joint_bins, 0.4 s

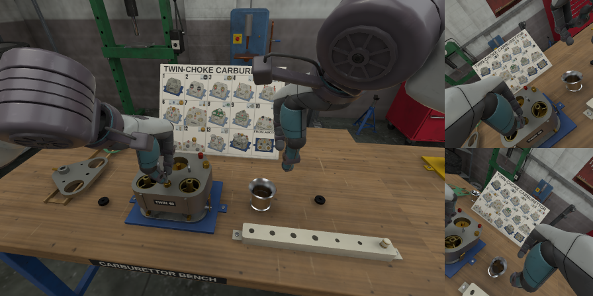R joints 135 59 -81 118 74 -80 51, 718 -210 1044, 0 0 -100, 99 15 0, 23, tips 21 28 153, 22 88 155, 8 54 93. L joints 125 41 -78 125 56 -91 76, 687 35 985, 8 -1 -100, -99 8 -8, 0, tips 21 -46 153, 25 -70 155, 8 -56 78. Torso joints 301. Camera 385 -147 1284, 80 14 -59, 16 -99 -1

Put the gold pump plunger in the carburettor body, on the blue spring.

128 128 128 128 128 128 128 51 128 128 128 128 128 128 128 128 128 128 128 128 128 128 128 128 5 128 132 128 127 124 128 128 129 129 128
